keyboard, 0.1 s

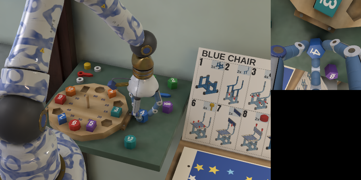R 18 900 1035, 0 100 1, 41 -1 91, 28, tips 0 -22 147, 19 11 147, -19 10 147. Base. Camera 935, 0 62 79, 100 0 0

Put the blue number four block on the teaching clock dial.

> a3 r15 s1 x15
